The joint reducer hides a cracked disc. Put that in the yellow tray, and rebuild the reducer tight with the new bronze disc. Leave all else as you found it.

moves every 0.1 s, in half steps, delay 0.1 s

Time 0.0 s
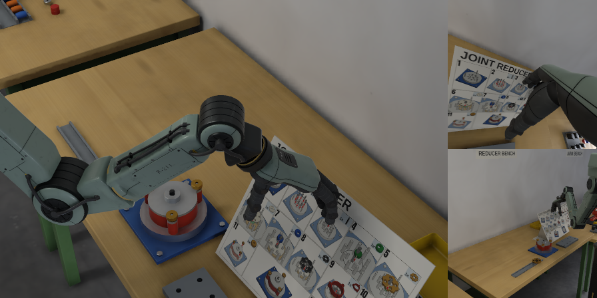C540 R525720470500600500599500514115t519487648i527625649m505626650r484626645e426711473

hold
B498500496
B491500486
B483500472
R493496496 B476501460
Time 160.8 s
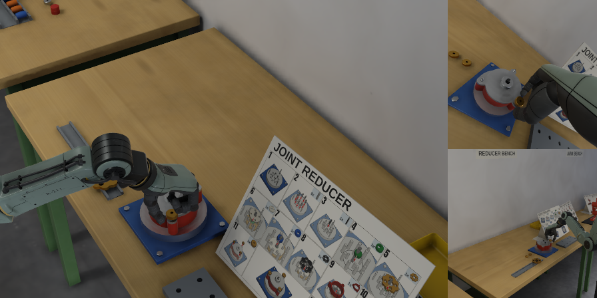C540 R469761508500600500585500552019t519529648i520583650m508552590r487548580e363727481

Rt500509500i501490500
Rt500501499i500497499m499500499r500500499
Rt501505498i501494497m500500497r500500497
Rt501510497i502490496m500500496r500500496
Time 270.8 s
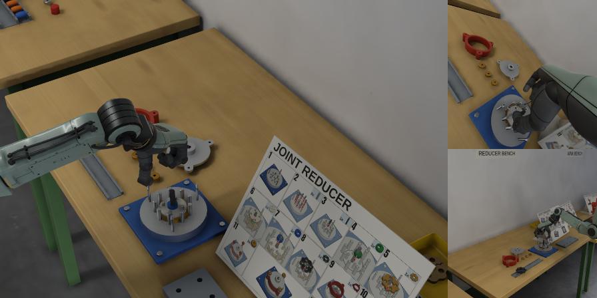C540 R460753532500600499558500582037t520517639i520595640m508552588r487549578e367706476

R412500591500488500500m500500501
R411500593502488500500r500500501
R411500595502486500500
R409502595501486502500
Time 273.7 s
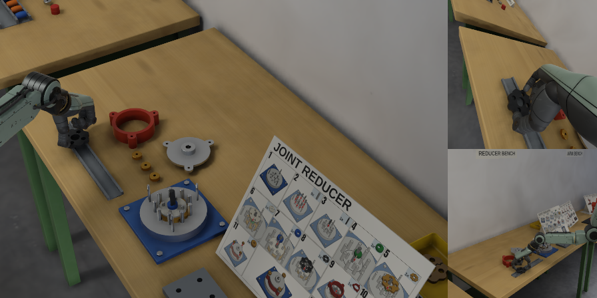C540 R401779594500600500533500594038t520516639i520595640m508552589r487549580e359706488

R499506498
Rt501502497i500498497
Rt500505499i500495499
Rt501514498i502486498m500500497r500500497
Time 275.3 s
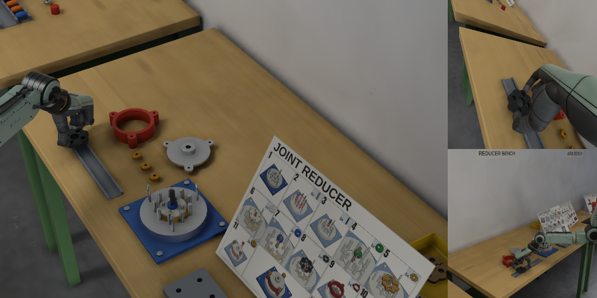C540 R401778594500600499533500594038t520517638i521594639m508554576r487550569e359706487

R500492500
hold
hold
R500488500
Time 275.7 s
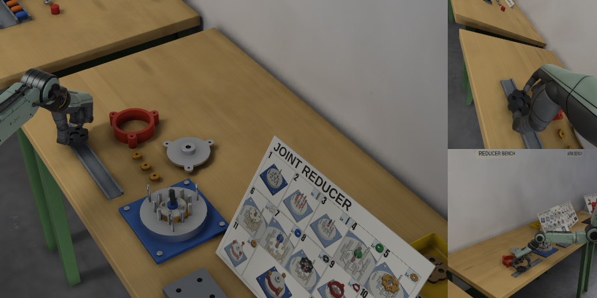C540 R401777594500600499533501594038t520517638i520594639m508554576r487551567e359706487

R500472500
R503448497
R506428493
R519416480
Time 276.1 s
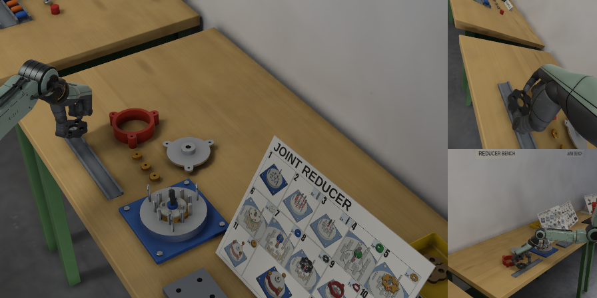C540 R401768593500600500533500594038t520517638i520594639m508554576r487551567e359706486

R539420460
R563442437
R580466419
R589484407
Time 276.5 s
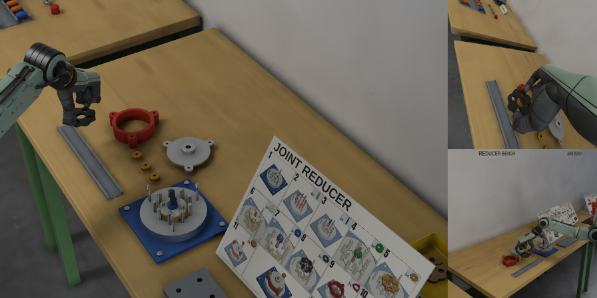C540 R411754583500600500533500594038t520517638i520594639m508554576r487551567e359706482

R594496404
R594500402
R594500402
R596500402
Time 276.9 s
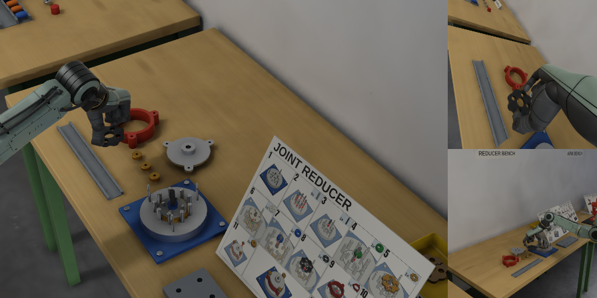C540 R432752561500600500533500594038t520517638i520594639m508554576r487551567e360707478

R596500402
R594500402
R593498406
R583498415
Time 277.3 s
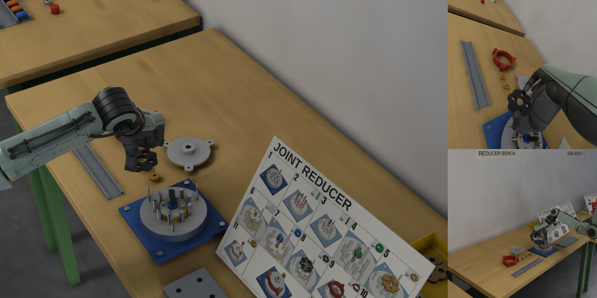C540 R452753540500600500533500594038t520517638i520594639m508554576r487551567e367706477

R570500427
R550504446
R533512465
R516530483
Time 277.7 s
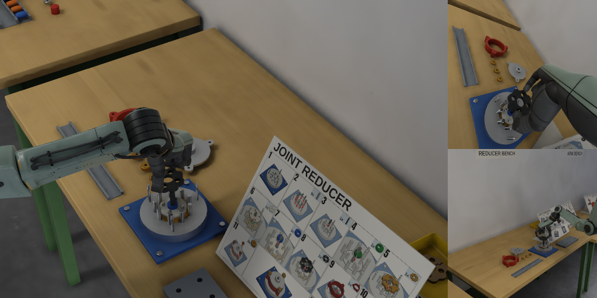C540 R466753526500600500533500594038t520517638i520594639m508554576r487551567e377704476

R505544495
R500542500
R498530500
R500514500
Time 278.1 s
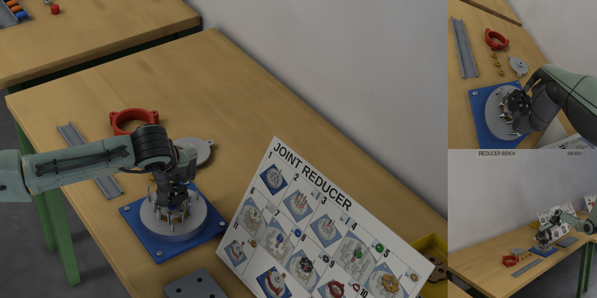C540 R468762524500600499533501594038t520517638i520594639m508554576r487551567e379703476

hold
R500498500
hold
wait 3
R498502500500498500500
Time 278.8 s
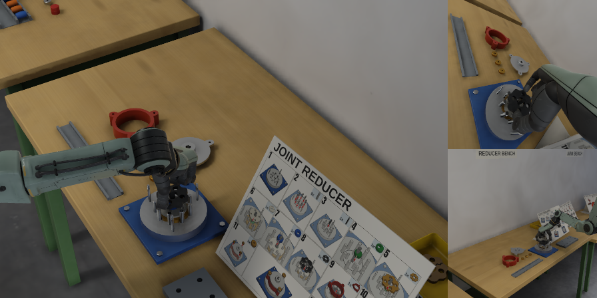C540 R468763524500600499533501594038t520517638i520594639m508554576r487551567e378704476

R498504501
R498504501
R500504500
R500506500
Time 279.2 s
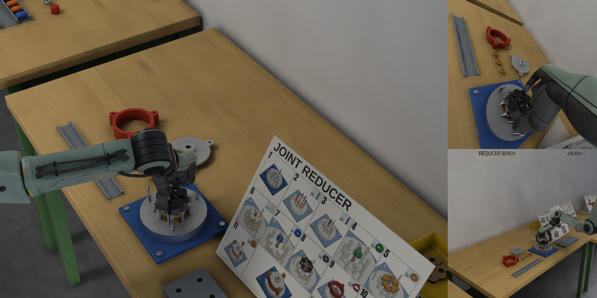C540 R467764524500600499532501595038t520517638i520594639m508554576r487551567e378704476

R500506500
R498504500
hold
hold
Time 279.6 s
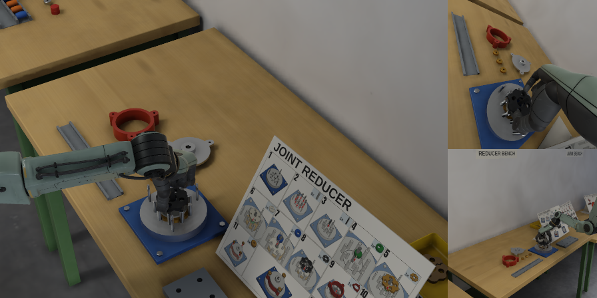C540 R467766524500600499532501595038t520517638i520594639m508554576r487551567e378704476

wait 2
R500502500
R500506500
R500508498500502500500
R500508498i503479494
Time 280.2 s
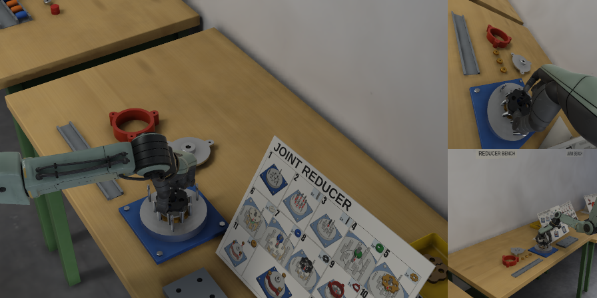C540 R467767524500600499532501595038t520517638i520594639m508554576r487551567e378704476

R499506498500504500500
hold
R502502500500496500500
R503502503500490500500
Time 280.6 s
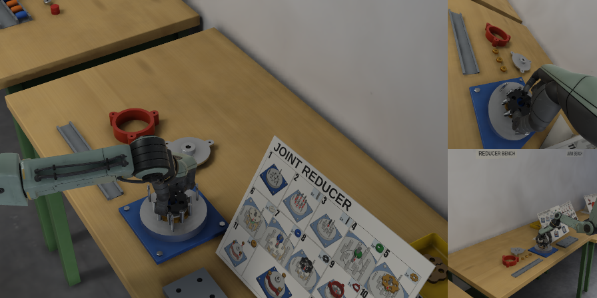C540 R467768524500600499534501594038t520517638i520594639m508554576r487551567e378704476

R502500500500498500500
R498500500500508500500
R500500500500502500500
R502500500500492500500
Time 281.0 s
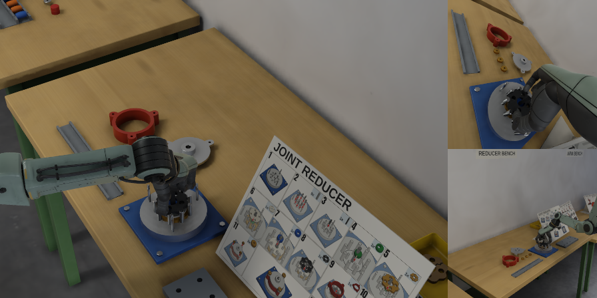C540 R467768524500600499534501594038t520517638i520594639m508554576r487551567e378704476

R500500500500498500500
R498500500500508500500
R500500502500502500500
R501498502500492500500
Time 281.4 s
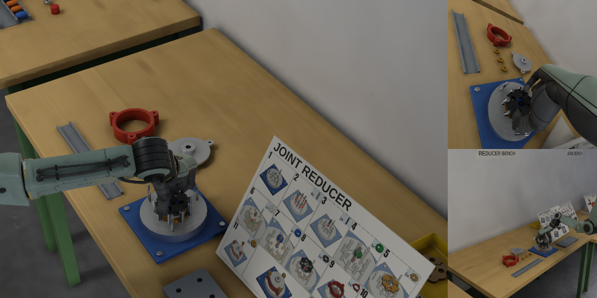C540 R467768524500600499533500594038t520517638i520594639m508554576r487551567e378704476

R500498500500498500500
R498500500500510500500
R498502500500506500500
R500504500500496500500
